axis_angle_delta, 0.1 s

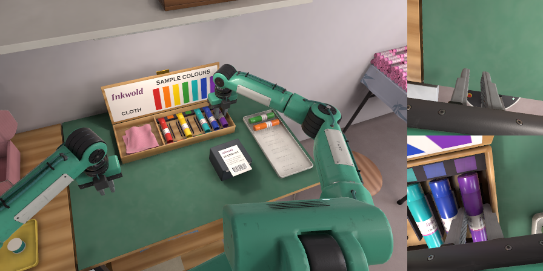R 730 -302 31, 0 0 -100, -9 -100 0, 25. L 503 211 162, -1 0 -100, -8 -100 0, 18. Camera 42 160 913, 54 -31 -78, -44 -90 4

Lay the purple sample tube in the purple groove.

right position: 0.0 -0.1 0.0; gripper: 4.0
left position: 0.0 0.0 0.0
